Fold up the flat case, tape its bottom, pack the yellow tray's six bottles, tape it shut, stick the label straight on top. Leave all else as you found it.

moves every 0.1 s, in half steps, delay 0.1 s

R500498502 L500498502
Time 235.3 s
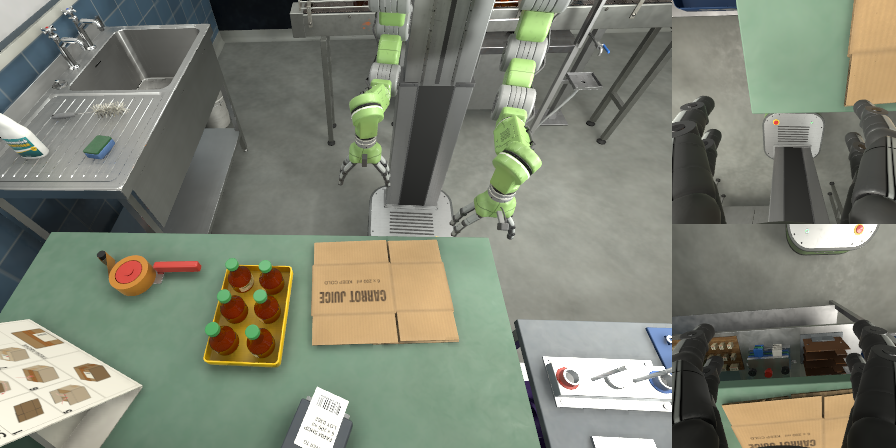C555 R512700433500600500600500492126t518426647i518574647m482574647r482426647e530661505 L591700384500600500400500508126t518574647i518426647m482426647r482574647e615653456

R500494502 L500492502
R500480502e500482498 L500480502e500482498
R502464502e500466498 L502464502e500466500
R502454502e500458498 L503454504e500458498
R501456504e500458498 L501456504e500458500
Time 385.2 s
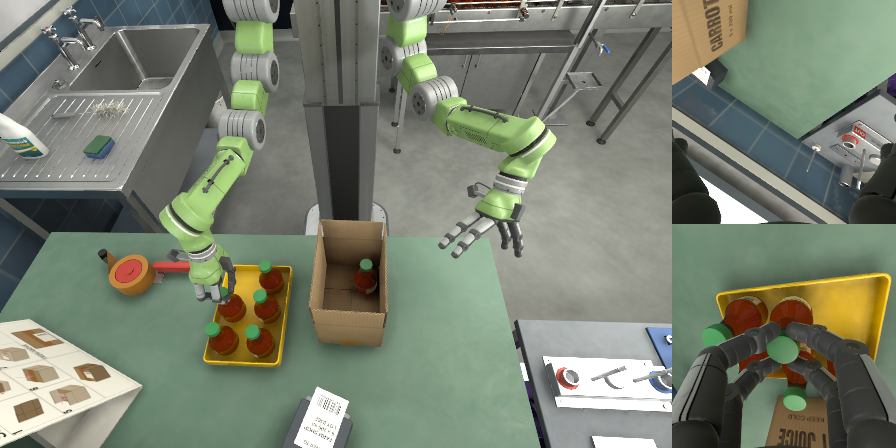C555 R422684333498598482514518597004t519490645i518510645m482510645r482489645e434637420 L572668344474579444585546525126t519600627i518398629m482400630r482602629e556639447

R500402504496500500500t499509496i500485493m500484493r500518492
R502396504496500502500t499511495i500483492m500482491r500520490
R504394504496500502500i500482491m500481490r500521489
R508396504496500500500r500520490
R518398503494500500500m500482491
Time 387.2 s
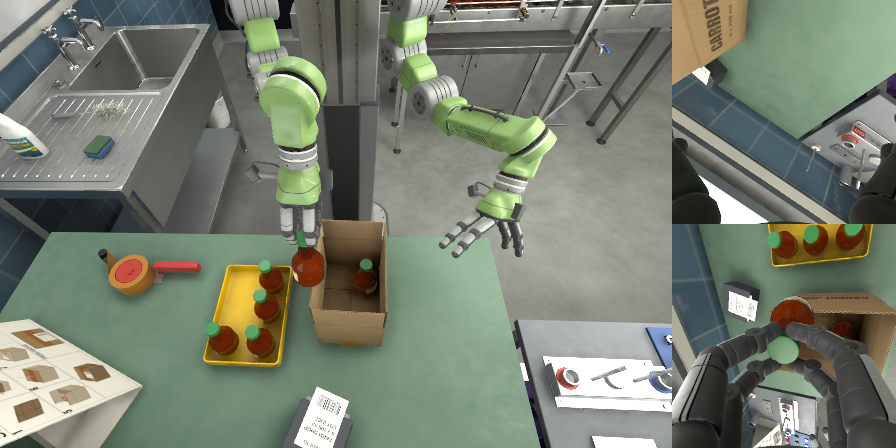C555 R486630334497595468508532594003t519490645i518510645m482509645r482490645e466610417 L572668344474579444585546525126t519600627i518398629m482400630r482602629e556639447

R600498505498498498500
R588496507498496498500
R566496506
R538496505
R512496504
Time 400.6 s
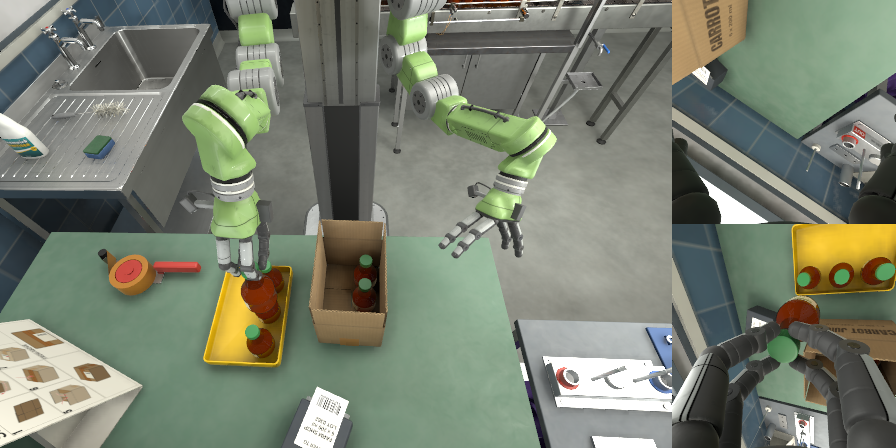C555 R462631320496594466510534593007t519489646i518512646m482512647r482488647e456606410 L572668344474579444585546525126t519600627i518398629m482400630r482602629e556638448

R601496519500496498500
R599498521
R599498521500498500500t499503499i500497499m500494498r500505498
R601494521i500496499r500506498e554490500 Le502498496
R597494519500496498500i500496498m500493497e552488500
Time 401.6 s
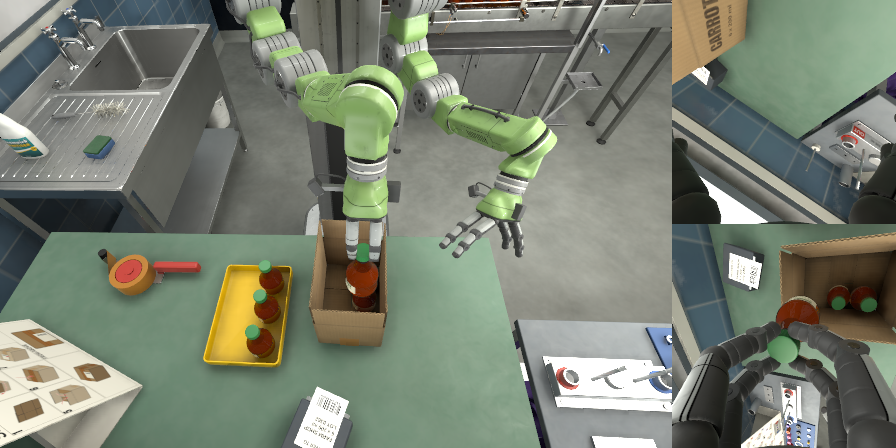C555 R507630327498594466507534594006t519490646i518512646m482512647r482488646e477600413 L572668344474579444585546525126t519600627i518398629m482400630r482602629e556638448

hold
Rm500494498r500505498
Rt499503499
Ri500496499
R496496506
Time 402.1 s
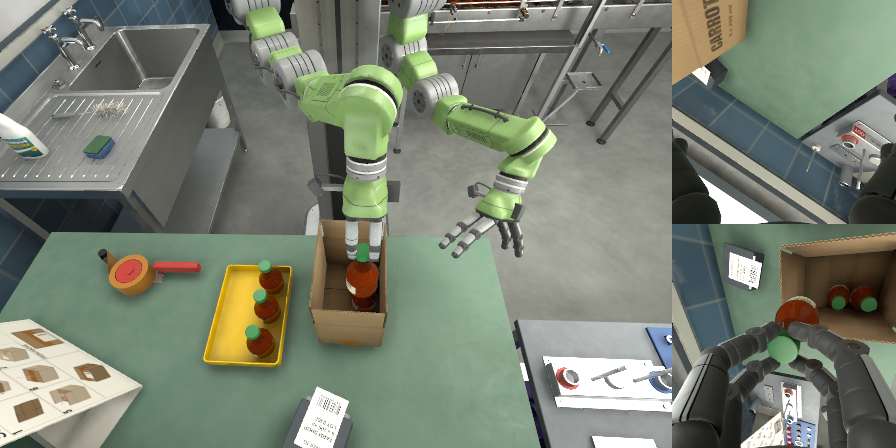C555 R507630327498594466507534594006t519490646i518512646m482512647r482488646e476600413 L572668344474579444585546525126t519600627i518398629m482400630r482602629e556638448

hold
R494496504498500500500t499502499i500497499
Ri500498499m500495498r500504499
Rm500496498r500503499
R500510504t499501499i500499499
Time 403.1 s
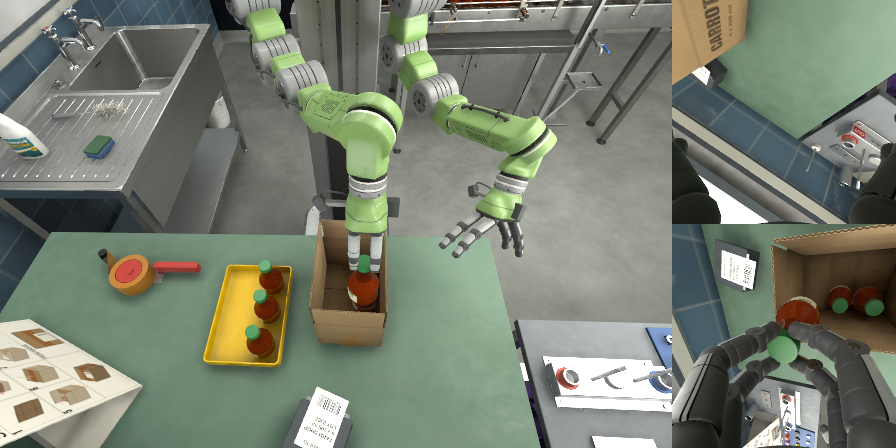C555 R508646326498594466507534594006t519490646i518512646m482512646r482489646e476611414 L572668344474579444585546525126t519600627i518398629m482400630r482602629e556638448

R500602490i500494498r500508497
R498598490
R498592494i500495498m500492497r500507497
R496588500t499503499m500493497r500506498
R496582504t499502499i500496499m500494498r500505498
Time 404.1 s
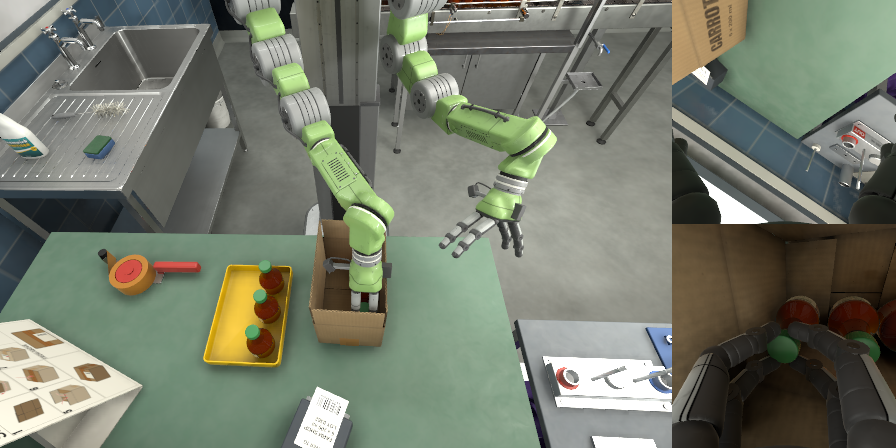C555 R508691323498594466507534594006t519490646i518512646m482512647r482488646e476623414 L572668344474579444585546525126t519600627i518398629m482400630r482602629e556638448

R498510504500500500500t499501500i500499500m500496499r500503499
Rt499496500i500504500m500502499r500498499
Rt499491500i500509501m500509500r500492500
Rt499489500i500510501m500511500r500491500
Rt499491501i500508501m500510501r500491501
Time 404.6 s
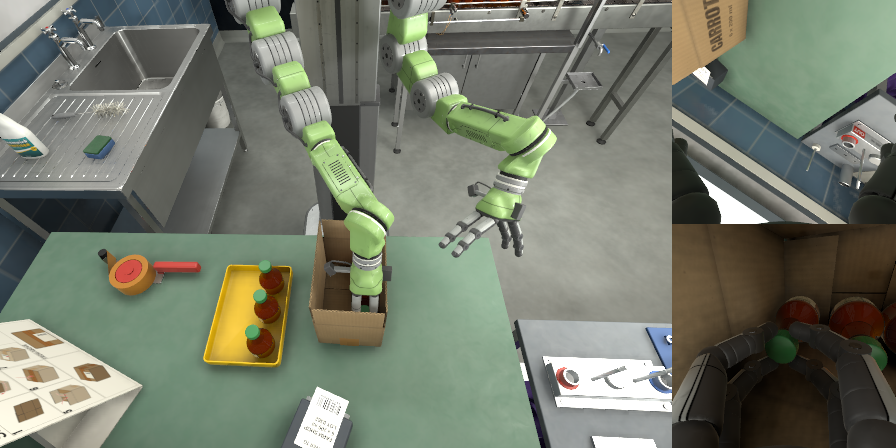C555 R508693323497594466507534594017t519484646i518516646m482515646r482484646e476622413 L572668345474578444585546525126t519600627i518398629m482400630r482602629e556638448

Rt499494500m500505500r500494500
Rt499496500r500496500
hold
Ri500499500m500499500r500500499
Rt500506499i500492498m500492498r500509498
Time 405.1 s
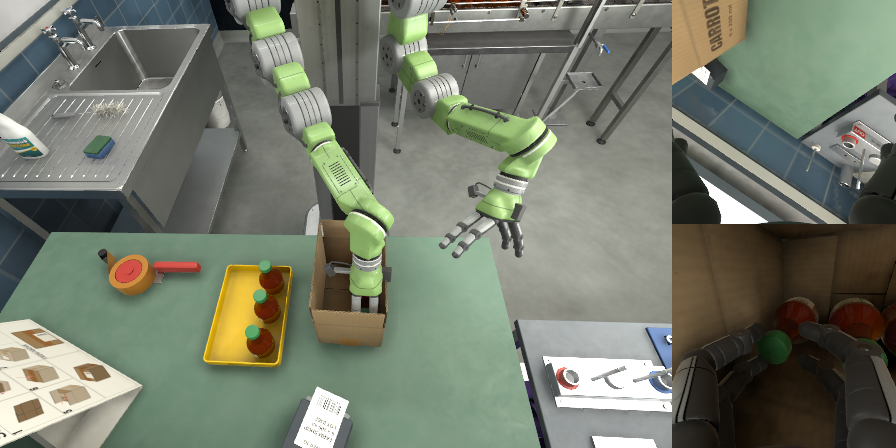C555 R508693323497594466507534594031t518475646i518522647m482522646r482475647e476622413 L572668344474579444585546525126t519600627i518398629m482400630r482602629e556638448

Rt501512497i500485495m500485495r500516495
Rt501513496i500483494m500483494r500518495
Rt500508498i500490497m500490497r500511497
R496490504t500499501i500501501m500502502r500499501
R496476504i500503502m500504503r500498502
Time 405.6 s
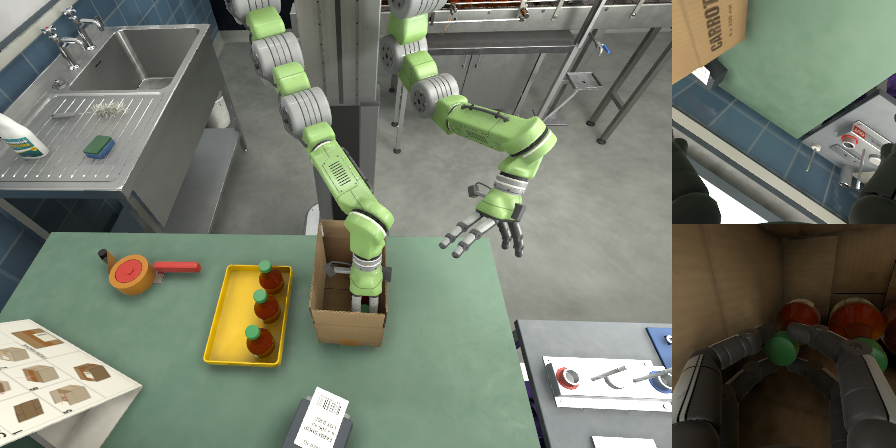C555 R508693323497594466507534594009t519485644i518511643m482509643r482487643e476622413 L572668344474579444585546525126t519600627i518398629m482400630r482602629e556638448

R498454506t500498501m500504502r500498501
R498432510t500501501i500499501m500501501r500500501
R498416512t500496502i500508502m500508502r500494502
R498404516t500494501i500509501m500509501r500493501
R496418516m500508501r500493501
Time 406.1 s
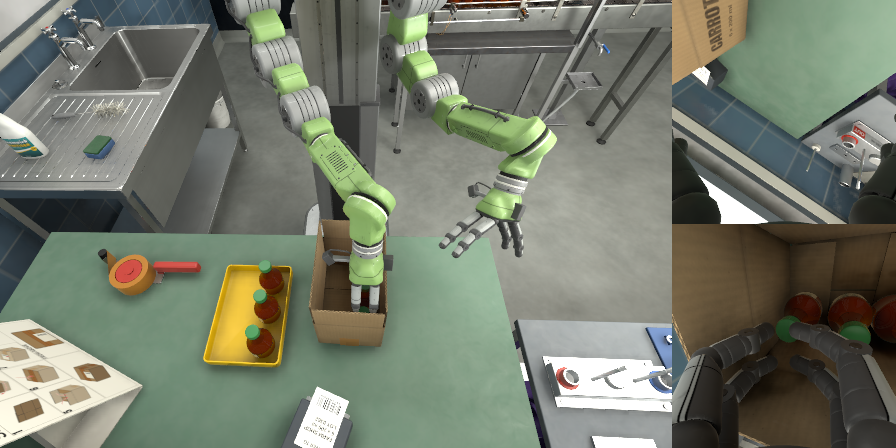C555 R508677324498594466507535594018t519482646i518516646m482516646r482483646e475621416 L572668345474578444585546525126t519600627i518398629m482400630r482602629e556638448

R496458510t500497500
hold
hold
hold
R496460510500502498500
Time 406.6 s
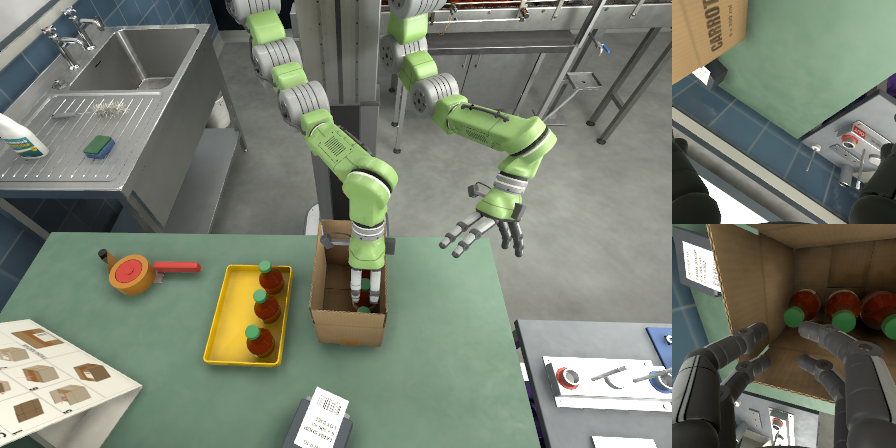C555 R508669325497594466507534594028t519478647i518522646m482522646r482478646e475620416 L572668344474579444585546525126t519600627i518398629m482400630r482602629e556638448

R493424518500508496500
R479424527500526492500
R459446533500546484500
R439468538499568476500
R425486540499584470500
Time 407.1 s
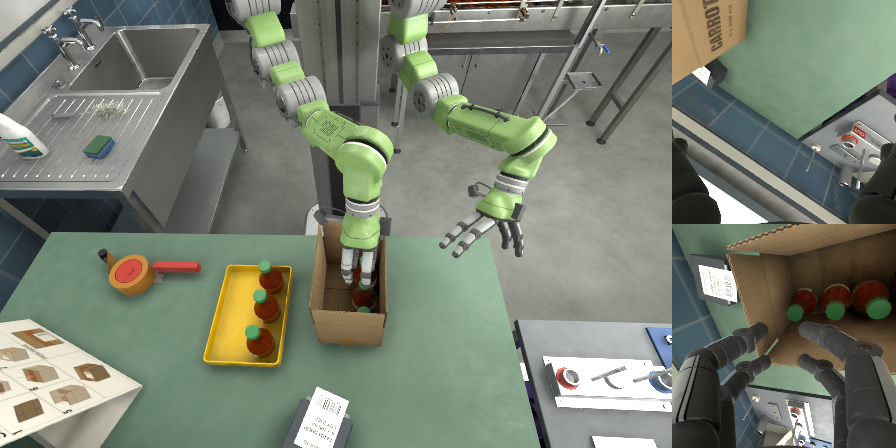C555 R502654331498594465533533588028t519478647i518522646m482522646r482478646e471620420 L572668345474578444585546525126t519600627i518398629m482400630r482602629e556638448

R419494542501590468500
R419496542501592468500
R421496542501592468500
R423496540501594470500
R427498536503594472500
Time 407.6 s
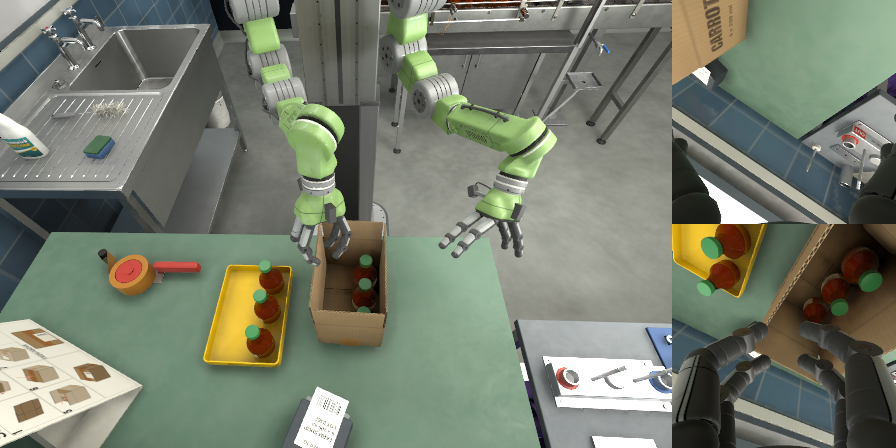C555 R482653341498594467594513532028t519478647i518522646m482522646r482478646e460625431 L572668344474579444585546525126t519600627i518398629m482400630r482602629e556638448

R431502530507594474500
R439504524509594474500
R443506520511594476500
R448508516513592478500
R450512514513590480500
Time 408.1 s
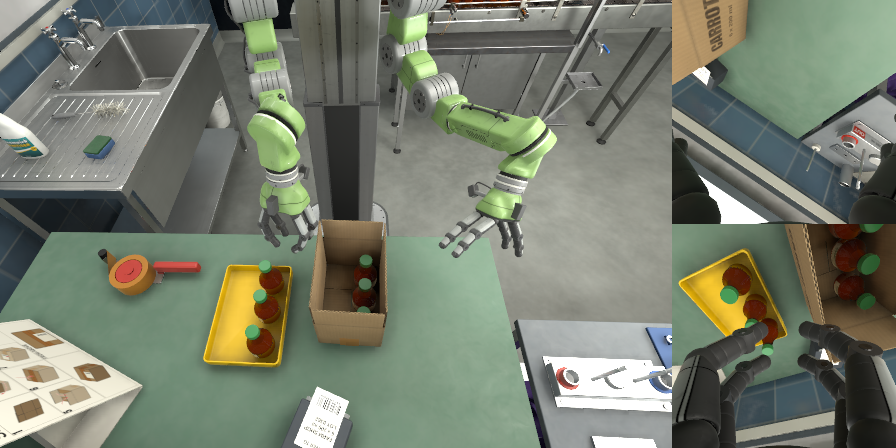C555 R465654348496597477585491447028t519478647i518522646m482522646r482478646e452619433 L572668344474579444585546525126t519600627i518398629m482400630r482602629e556638448

R452520511513584482500e480484489
R452530511514576484500
R454542511514566488500
R456556513512556492500
R458570511510544496500
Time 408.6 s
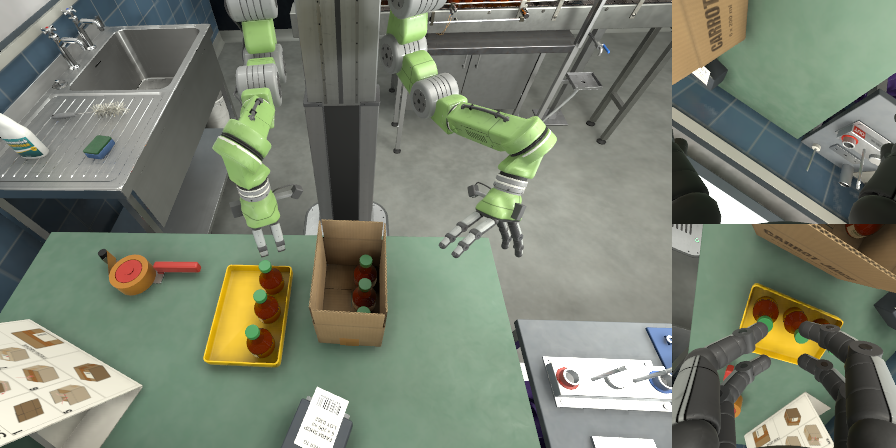C555 R453662351499600492528492404028t519478647i518522646m482522646r482478646e447617432 L572668344474579444585546525126t519600627i518398629m482400630r482602629e556638448

R460576511510534498500
R468564509508526498500
R476546507506518500500
R488524506
R496506504500502500500
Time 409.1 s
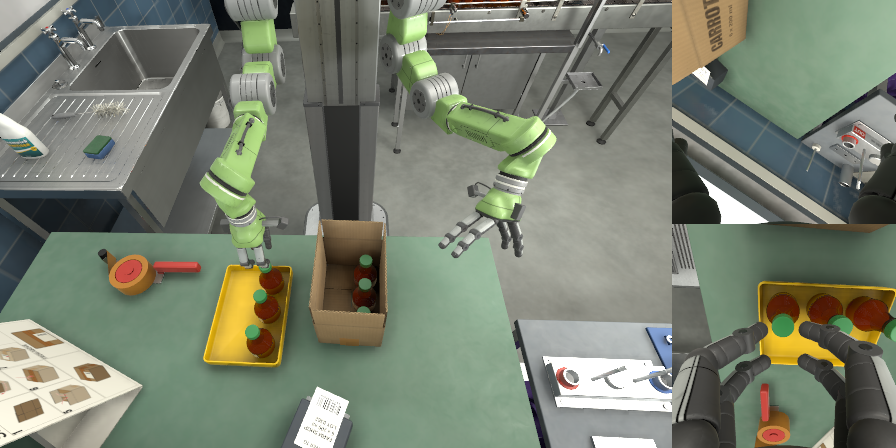C555 R445679353500600500502500400028t519478647i518522646m482522646r482478646e444621430 L572668344474579444585546525126t519600627i518398629m482400630r482602629e556638448

hold
hold
R498534502
R498568500
R500566502
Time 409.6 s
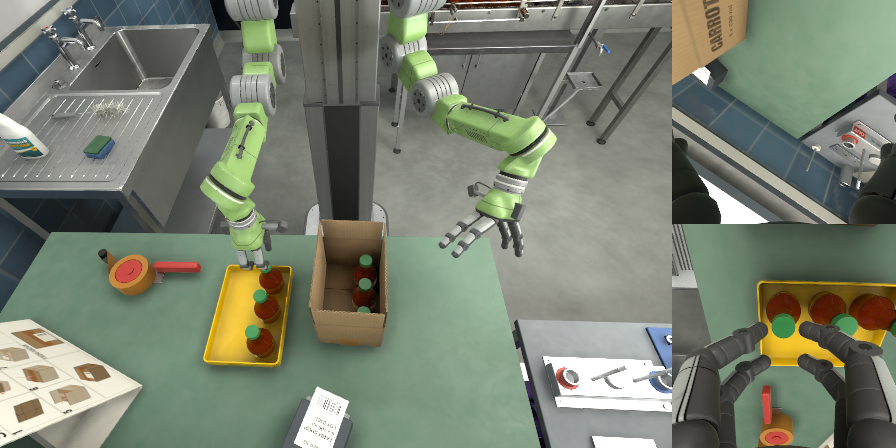C555 R445684353500600500502500400028t519478647i518522646m482522646r482478646e444625430 L572668345474578444585546525126t519600627i518398629m482400630r482602629e556638448

R500542500
R500522502
hold
hold
R498498504t500503500i500498500m500498500r500502500
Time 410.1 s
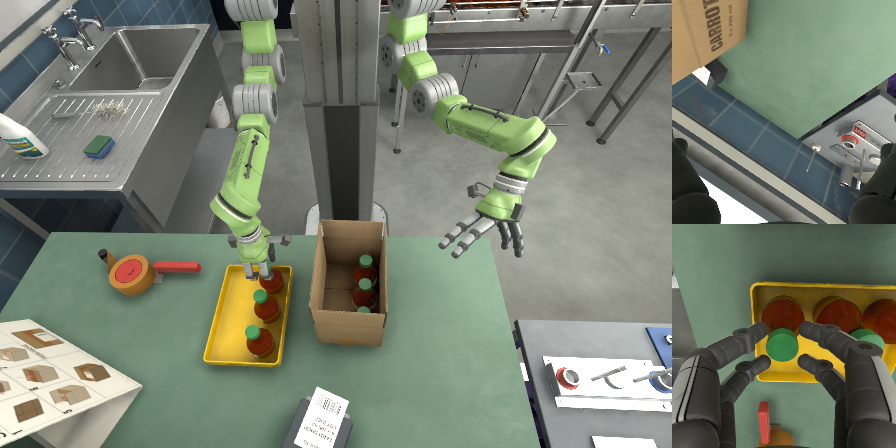C555 R445693353500600500502500400028t519478647i518522646m482522646r482478646e444627430 L572668344474579444585546525126t519600627i518398629m482400630r482602629e556638448

Rt500509500i500492500m500492500r500508500
R498500502t500502500i500498500m500498500r500502500
Rt500507498i500490497m500489497r500510497
Rt500503500i500498500m500497500r500503500
Rt500504501i500497501m500496501r500504501
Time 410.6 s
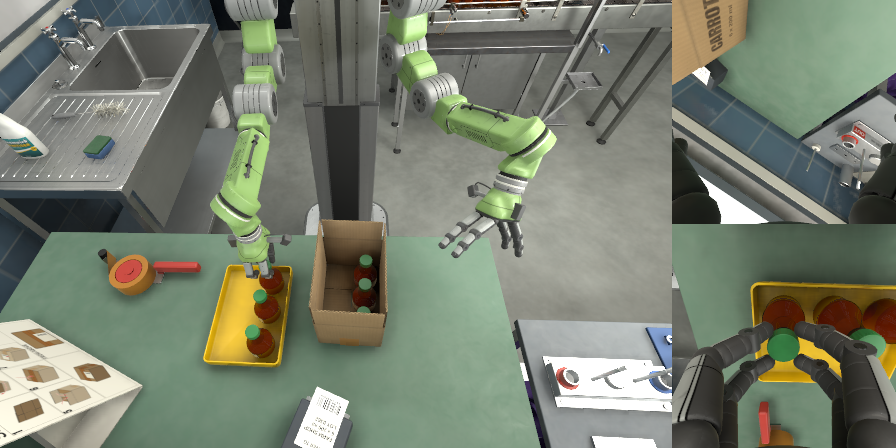C555 R445693353500600500502500400015t519484646i518515645m482514645r482485645e444628430 L572668344474579444585546525126t519600627i518398629m482400630r482602629e556638448

Rt500498501i500502502m500498502
Rt500502499i500499499m500498499r500501499
Rt500506497i500492496m500492496r500507496
Rt500508497i500490496m500491495r500509496
Rt500507497i500490497m500491496r500509497
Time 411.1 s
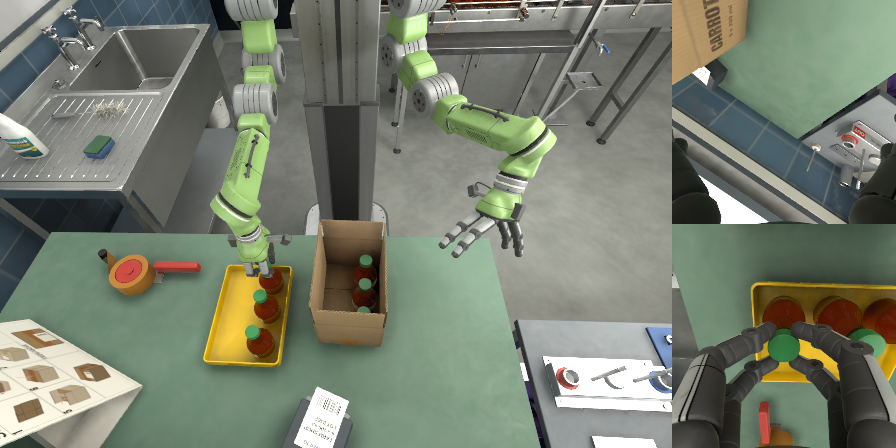C555 R445693353500600500502500400009t519488646i518512645m482510645r482489645e444628430 L572668344474579444585546525126t519600627i518398629m482400630r482602629e556638448

Rt500508496i500490496m500489495r500510496
R500498502t499509496i500488495m500487494r500512495
Ri500488495
Rm500487494r500512494
Rt500509496i500487495r500512494
Rr500513494
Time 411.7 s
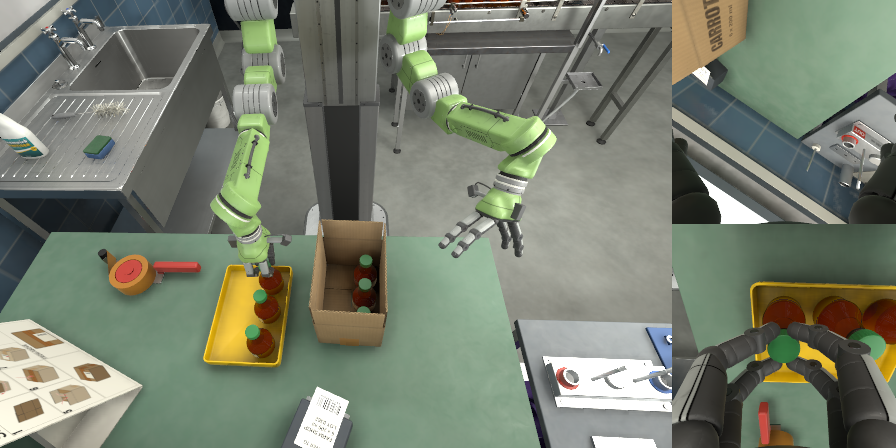C555 R445693353500600500502500400006t519490645i518511645m482509645r482490644e444628430 L572668344474579444585546525126t519600627i518398629m482400630r482602629e556638448

R498500504i500487494m500486493
R498498504t499510496i500486494
R500490504m500485493r500514494
R500476502i500485493r500515493
R500450502498500500500t499511495i500484492m500484492r500516492
R498426502496500500500t499512494i500483491m500482491r500517491
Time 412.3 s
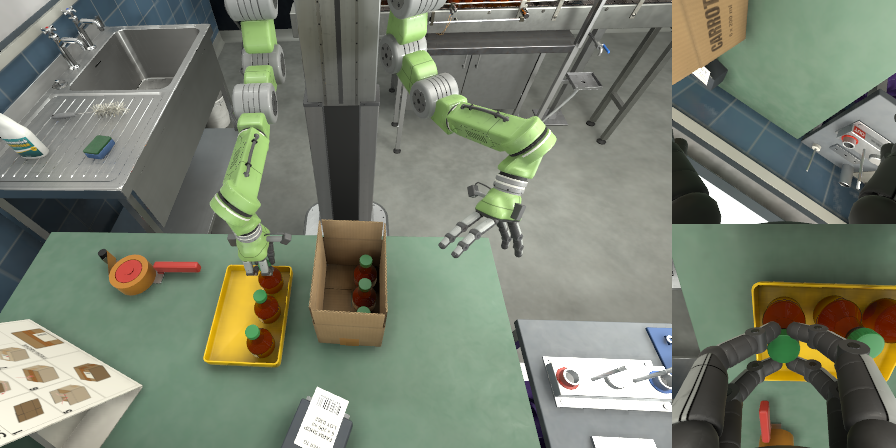C555 R445690353500600500502500400005t519490645i518511645m482509644r482491644e444626431 L572668344474579444585546525126t519600627i518398629m482400630r482602629e556638448

R498410504494500500500i500482491r500518491
R500400504492500500500e500468504
R500396504492500500500
R502396502490500498500
R508396500486500498500e502474506 Le500498496
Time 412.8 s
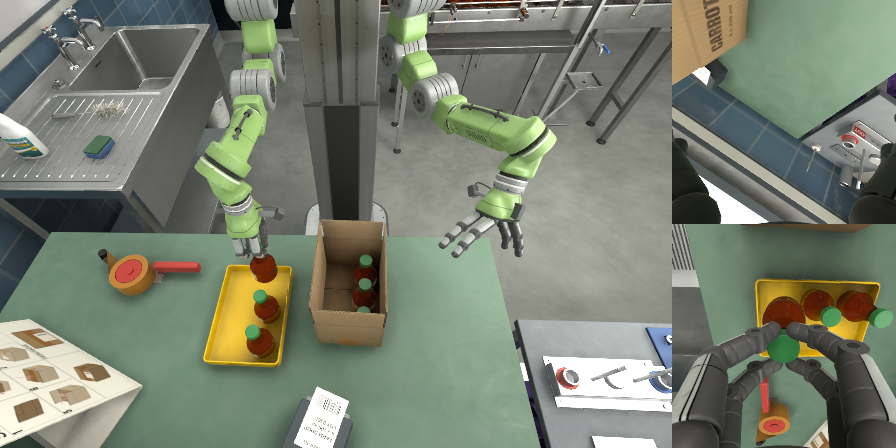C555 R445665353500600492502492400004t519490645i518510644m482509644r482491644e444616434 L572668345474579444585546525126t519600627i518398629m482400630r482602629e556638448

R514398500482502501500e506490506 Le500496498
R518402499480502501500
R524406499478500499500
R536418501480500499500
R550434500484502500500
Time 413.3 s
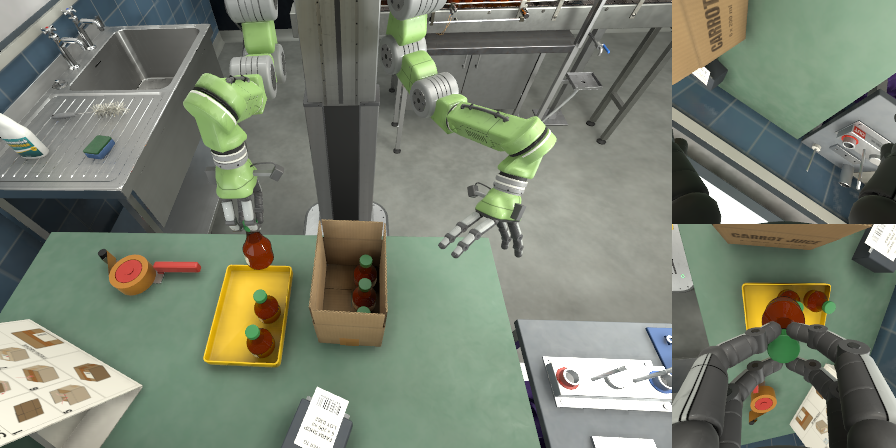C555 R450639351500597474501474403004t519490645i518510644m482509644r482491644e446612437 L572668344474579444585546525126t519600627i518398629m482400630r482602629e556637448

R568456500490504500500
R582474500494504500500
R592486499496504500500
R598494499498506498500
R600498501500506498500
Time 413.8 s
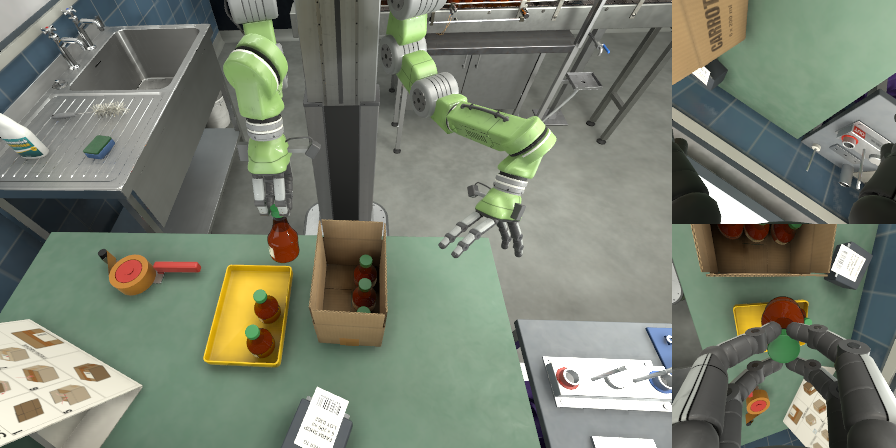C555 R471630350498595468497468405004t519490645i518510644m482509644r482491644e456608436 L572668344474579444585546525126t519600627i518398629m482400630r482602629e556637448

R596496501500504500500
R578496502498504500500
R556496502
R526498503
R504498504
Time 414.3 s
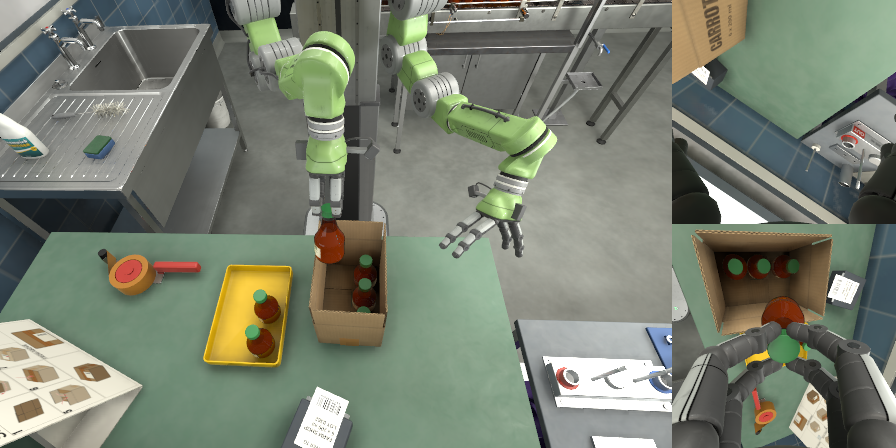C555 R493630350497595468494468406004t519490645i518510644m482509644r482491644e465604434 L572668344474579444585546525126t519600627i518398629m482400630r482602629e556637448

hold
hold
hold
hold
R496518504506500498500
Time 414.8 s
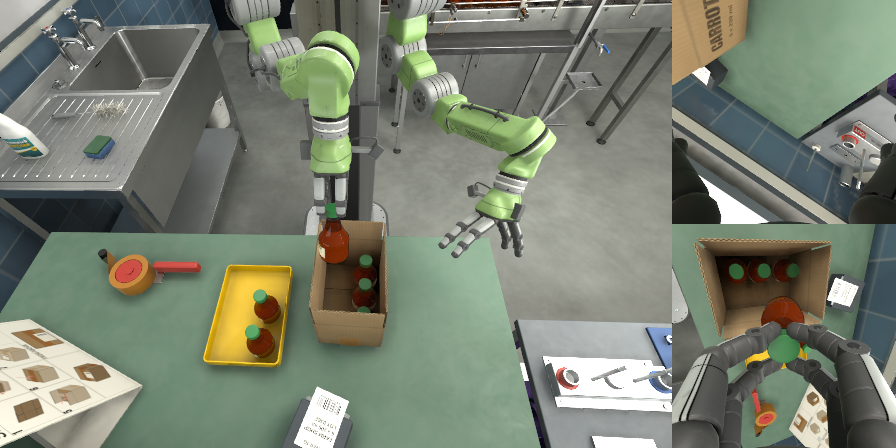C555 R493630350498595468494468406004t519490645i518510644m482509644r482491644e465604434 L572668344474579444585546525126t519600627i518398629m482400630r482602629e556637448

R494544506514502498500e500518484 Le500498498
R490574506522500499500e497524478
R488594504526500499500e497522474
R490604506528500497500i501482492m501483492r501518492
R492604510526500497500
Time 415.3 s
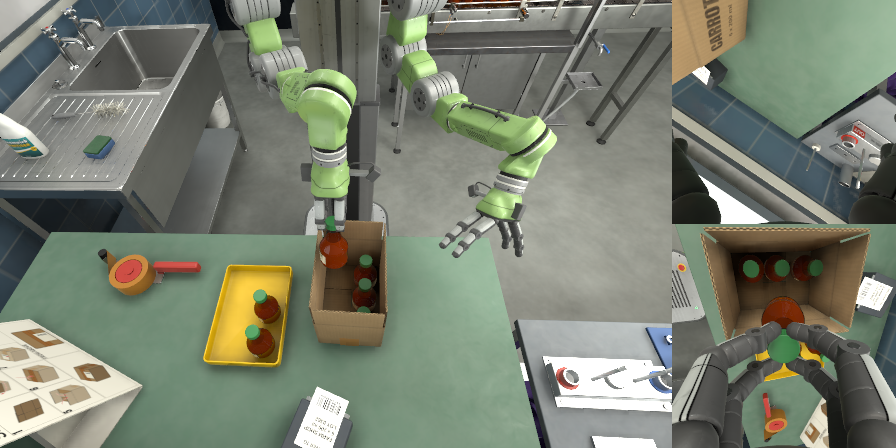C555 R491649351498599485493485401004t519490645i518510644m482509644r482491644e464610429 L572668344474578444585546525126t519600627i518398629m482400630r482602629e556637448

R496600512520500497500
R498596512514500498500i501482491m501483491r501517491
R498590508508500500500
R496586504502500500500i501483492m501483492r501516492
R498578504i501483492m501484492r501516492
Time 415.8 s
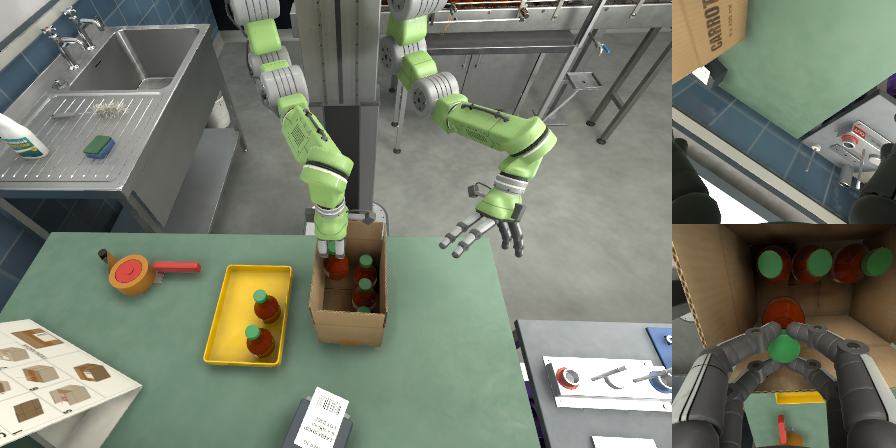C555 R491676353499600501493501400004t519490645i518510645m482509645r482491644e464619426 L572668344474578444585546525126t519600627i518398629m482400630r482602629e556637448

R498568504
R498550502
R498534502i501483492m501484492r501516492
R498520502i501483492m501484492r501516492
R496516504t499508496i501487494m501488494r501512494
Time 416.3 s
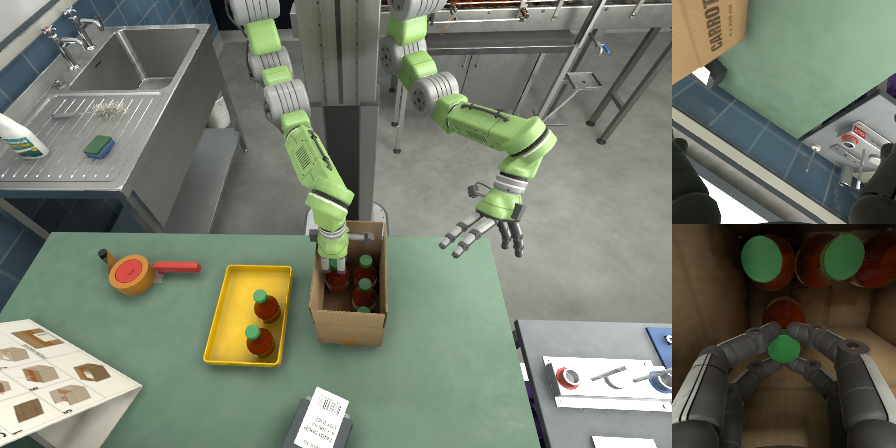C555 R491691353500600500493500400004t519490645i518510645m482509645r482491644e464625426 L572668344474579444585546525126t519600627i518398629m482400630r482602629e556637448

Rt500503498i500496498m500496498r500504498
Rt500499500i500501500m500501500r500499500
Rt500499500i500501500m500501500r500499500
Rt500498500i500502500m500502500r500499500
Rt500498500i500502500m500502500r500498500
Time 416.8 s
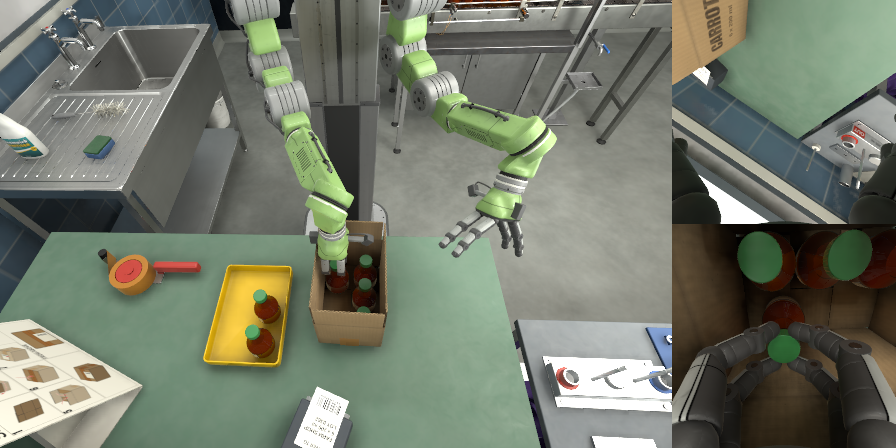C555 R491692353500600500493500400008t520489645i518512645m482511645r482489645e464626426 L572668345474578444585546525126t519600627i518398629m482400630r482602629e556637448

Rt499494500i500506500m500507500r500493500
R498502504t499490501i500510501m500511501r500489501
Rt499490502i500511502m500511502r500488502
Rt500495501i500506501m500506501r500494501
Ri500501501m500502501r500498501
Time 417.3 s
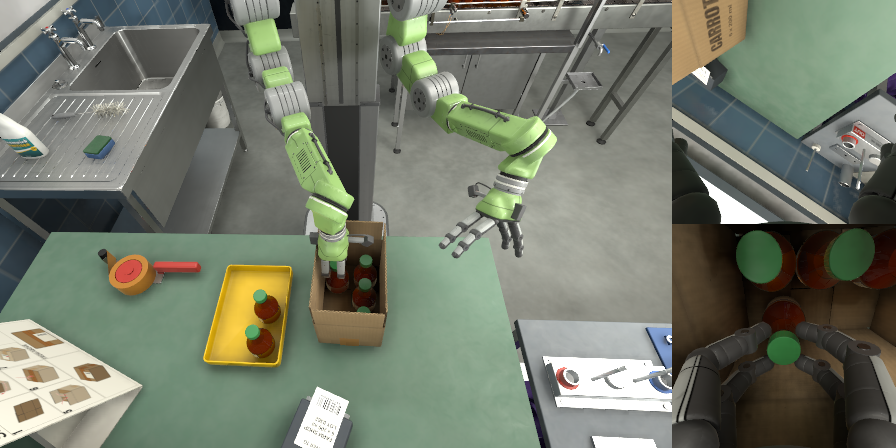C555 R491693353500600500493500400029t519478646i518522646m482521646r482478646e464626426 L572668344474579444585546525126t519600627i518398629m482400630r482602629e556637448

hold
hold
R498484502
R498466502
R498446502
R496430500498500500500
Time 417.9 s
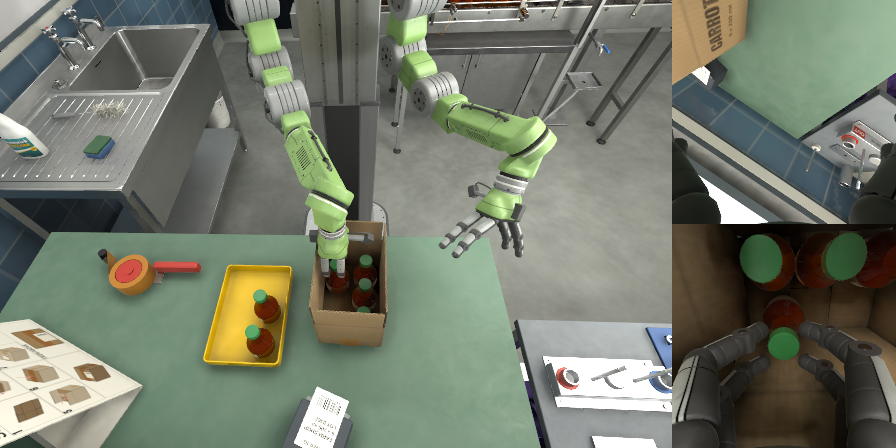C555 R491688353500600500493500400028t519478646i518522647m482522647r482478646e464623426 L572668344474579444585546525126t519600627i518398629m482400630r482602629e556637448

R498412496494500500500
R498404492490500500500
R496402490490500500500
R490406490490500502500
R474424485490498502500
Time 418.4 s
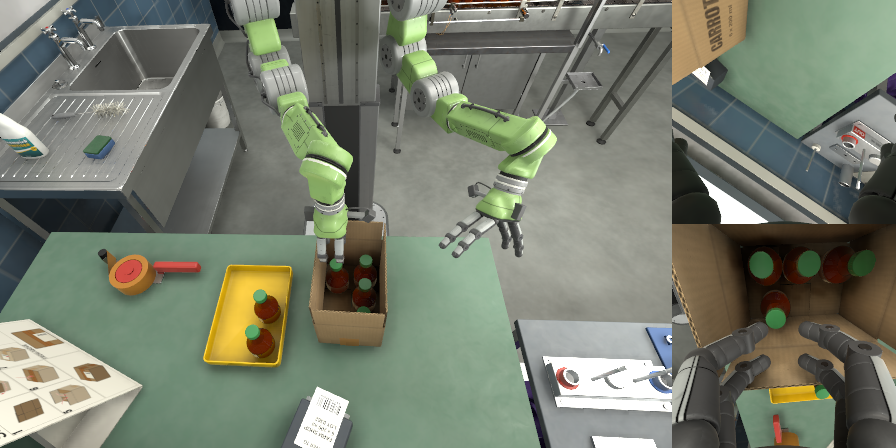C555 R490662350499600491493491401028t519478646i518522647m482522647r482478646e463612427 L572668345474578444585546525126t519600627i518398629m482400630r482602629e556637448

R453448479492498500500
R429474474492496500500
R413492469490494500500
R403502467490494500500
R405504469492494500500
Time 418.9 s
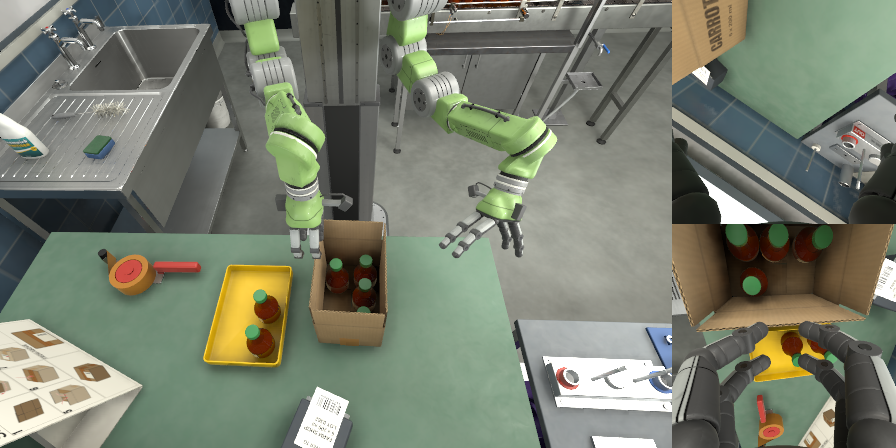C555 R474655343500599484497484401028t519478646i518522647m482522647r482478646e455612426 L572668344474579444585546525126t519600627i518398629m482400630r482602629e556637448

R413516473494494500500
R423528476494496500500
R433544484
R444558490500498502500
R454570495502498502500
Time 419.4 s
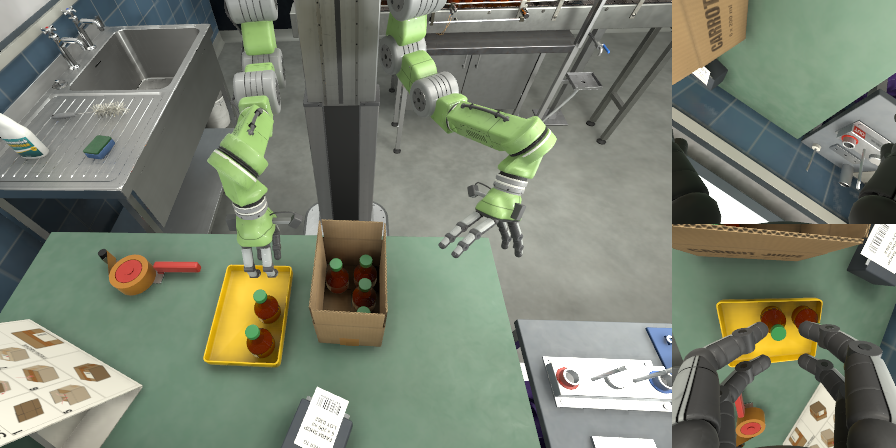C555 R453663336500598480501480402028t519478646i518522647m482522647r482478646e447618424 L572668344474579444585546525126t519600627i518398629m482400630r482602629e556637448

R460574497504500500500
R468564499
R478544501
R488524502500500500500
hold
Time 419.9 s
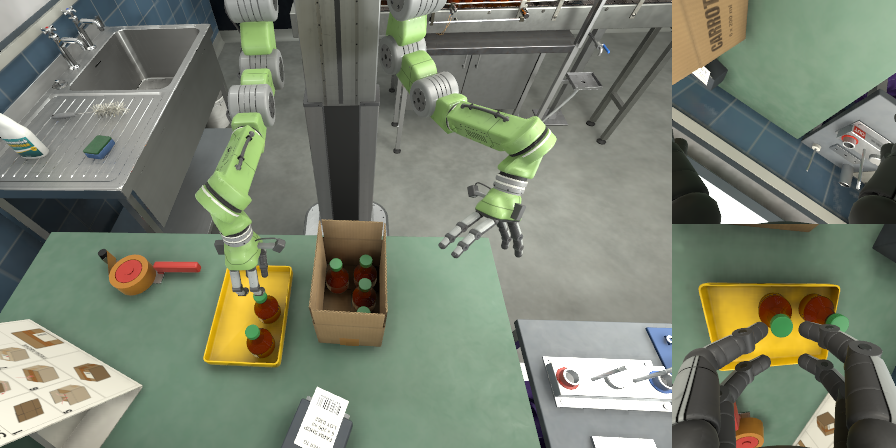C555 R444679335500598483501483402028t519478646i518522647m482522647r482478646e443624423 L572668344474579444585546525126t519600627i518398629m482400630r482602629e556637448

hold
hold
hold
hold
R500498502
hold
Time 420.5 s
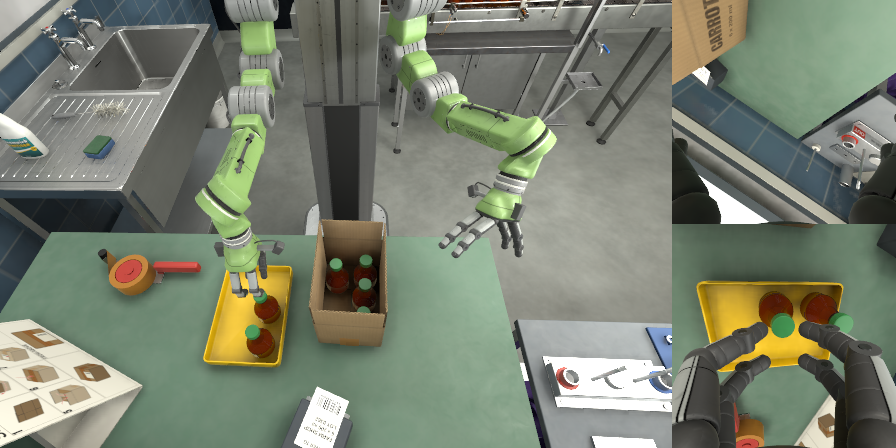C555 R444679335500598483501483402028t519478646i518522647m482522647r482478646e443624423 L572668344474579444585546525126t519600627i518398629m482400630r482602629e556637448

R500500502
hold
hold
hold
R500532498
R500564492
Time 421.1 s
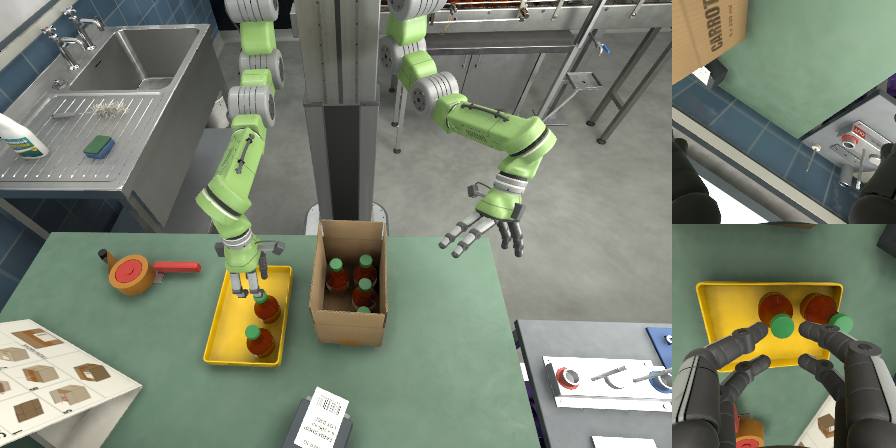C555 R445682334500598483501483402028t519478646i518522647m482522647r482478646e444625422 L572668345474578444585546525126t519600627i518398629m482400630r482602629e556637448

R500564492
R500544494
R498522498
hold
hold
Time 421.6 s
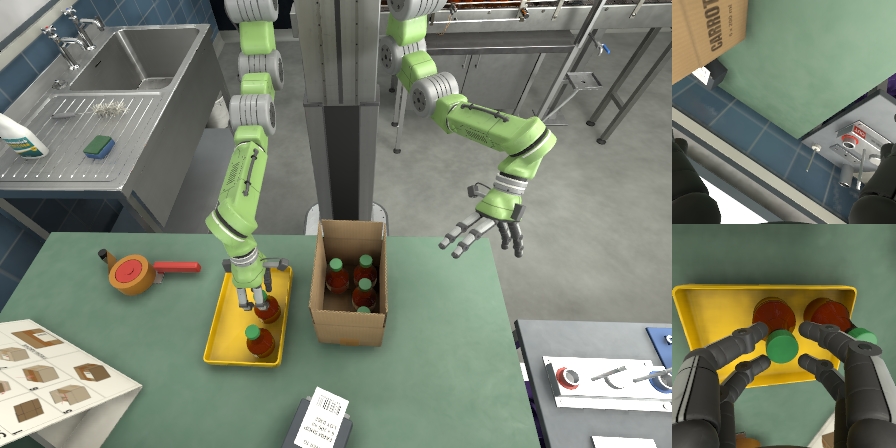C555 R445693332500599483501483401028t519478646i518522647m482522647r482478646e444628421 L572668344474579444585546525126t519600627i518398629m482400630r482602629e556637448

R500498504t500502500i500497500m500497500r500502500
Rt500507500i500492500m500491500r500508500
Rt500504501i500498500m500498500r500503500
Rt500505499i500492498m500492498r500508498
Rt500501500i500498500m500498500r500502500
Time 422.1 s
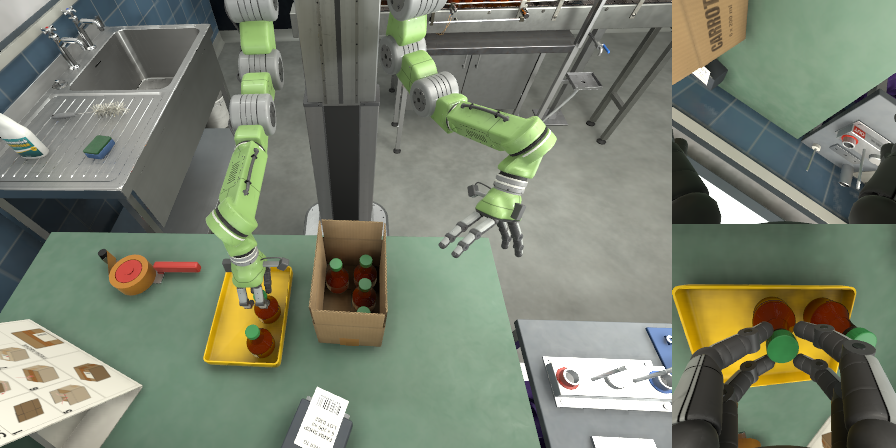C555 R445693332500598483501483402018t519483647i518517646m482517646r482483646e444628421 L572668344474579444585546525126t519600627i518398629m482400630r482602629e556637448

Rt500505500i500496500m500495500r500504500
Ri500497501r500503501
Rr500498500
Rt500504498i500492497m500492497r500508497
Rt499510495i500484492m500483492r500517492
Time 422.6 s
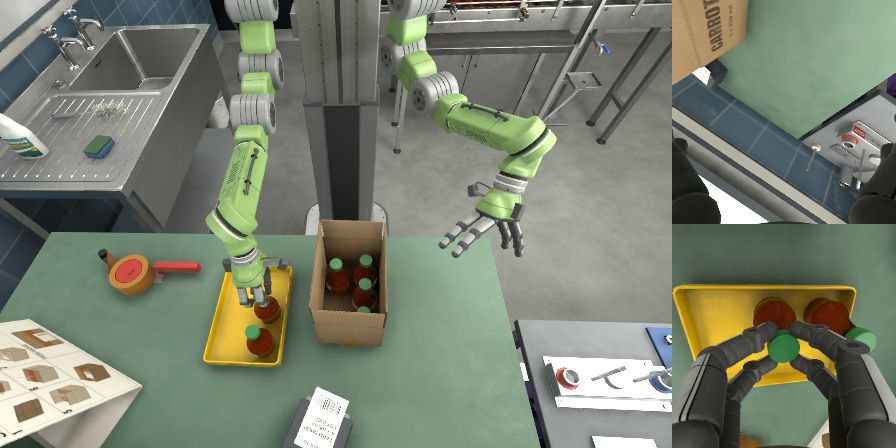C555 R445693332500598483501483402010t519487647i518512647m482513647r482485646e444628421 L572668345474579444585546525126t519600627i518398629m482400630r482602629e556637448

Rt499513493i500480489m500480489r500521490
R498498502t499507497i500489495m500488495r500512495
Rt500507497i500489495m500488495r500513495
Rt500508497i500487495m500487495r500514495
R500498504r500515494
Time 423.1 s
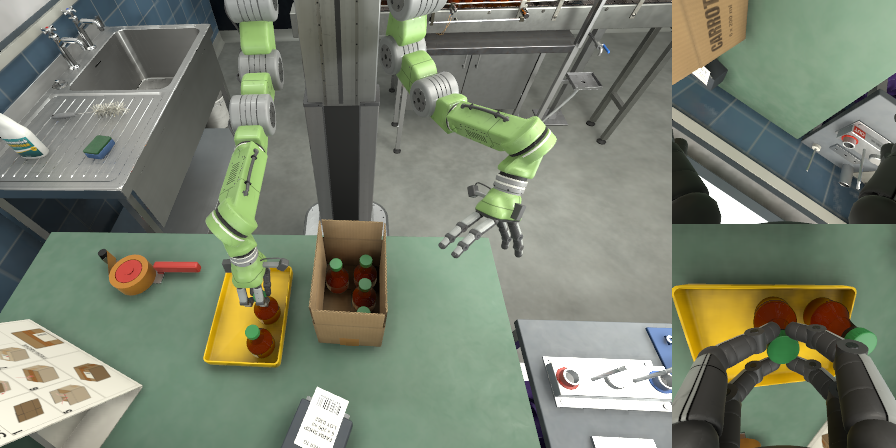C555 R445693332500598483501483402004t519490645i518509645m482509645r482488645e444628421 L572668344474579444585546525126t519600627i518398629m482400630r482602629e556637448

Rm500487494
hold
R498500502t499507497i500488495m500488495r500513495
Rt499506497i500489495m500489495
R498490504r500512495
R498476504t499505498i500490496m500490496
R500452502t499506497i500489495m500489495
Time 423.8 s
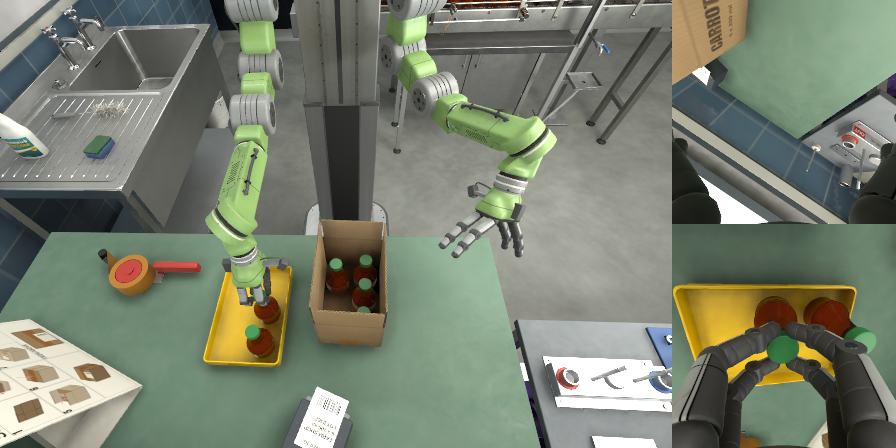C555 R444691332500599483501483402004t519490645i518509645m482509645r482488646e444627421 L572668344474579444585546525126t519600627i518398629m482400630r482602629e556637448

R500430502498500500500t499508497i500487494m500487494r500515494
R500408504496500500500t499509496i500486493m500485493r500516493
R500398504496500500500i500485493r500517493
R500396504496500500500i500486493r500516493
R502396504496500500500t499509496i500485493r500517493
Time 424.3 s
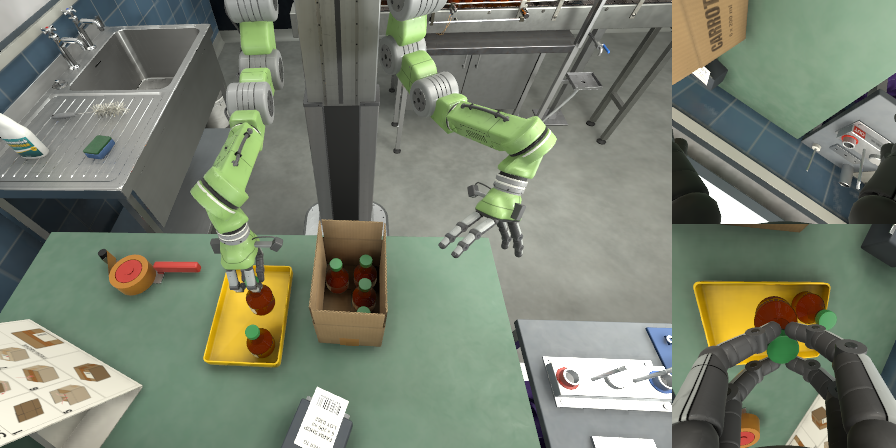C555 R445668332500598479501479402003t519490645i518509645m482508645r482488646e444619422 L572668345474579444585546525126t519600627i518398629m482400630r482602629e556637448

R506398504494500500500
R512396504492500500500i500486494r500516493
R518398505490500500500m500486494r500515494
R524404505490500498500t499508497i500487495m500487494
R534418507492502498500
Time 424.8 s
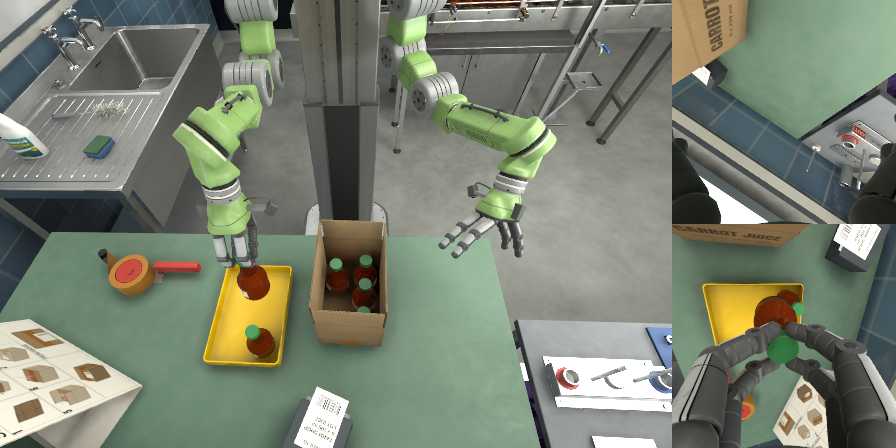C555 R449641332500596471501471404003t519490645i518509645m482509645r482488646e446607423 L572668344474579444585546525126t519600627i518398629m482400630r482602629e556637448

R548434507494502500500i500488495m500488495r500514494e524474499
R566454508494502500500t499507497i500489495m500489495r500513495e532484499
R578472508496504500500t499506498i500490496m500491496r500512496e538488497
R590486509498506500500t499505498i500492496r500510496e544494495
R598494511500506500500t499504498i500493497m500492497r500509497e550502488 Le502500496
